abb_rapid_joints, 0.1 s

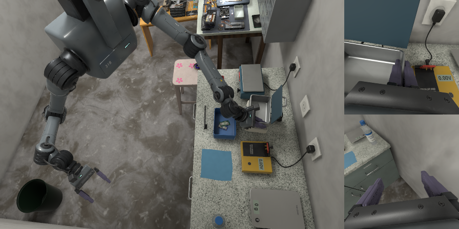R joints -33 20 59 126 -66 -23 -128, 331 -529 215, 78 -5 -63, -4 -100 3, 94. L joints 57 10 -72 45 -5 -56 -94, 777 169 132, 72 34 -60, 38 -92 -6, 10. Torso joints 585. Base. Camera 820 -385 1148, -40 31 -86, 80 58 -16
T_ROB_R: MoveAbsJ [-33.4,19.6,58.6,125.5,-66.4,-23.4,-127.9], vmax, fine, tool0;
T_ROB_R: g_MoveTo 94.0;
T_ROB_L: MoveAbsJ [57.3,9.5,-72.0,44.7,-5.4,-56.4,-93.9], vmax, fine, tool0;
T_ROB_L: g_MoveTo 9.6;
Set_torso [585.3];
Set_base [0.0,0.0,0.0];

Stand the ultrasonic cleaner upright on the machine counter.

T_ROB_R: MoveAbsJ [-33.2,19.5,58.4,125.5,-66.2,-23.6,-128.0], vmax, fine, tool0;
T_ROB_L: MoveAbsJ [56.4,9.1,-74.0,44.4,-4.6,-58.0,-93.8], vmax, fine, tool0;
T_ROB_L: g_MoveTo 0.4;
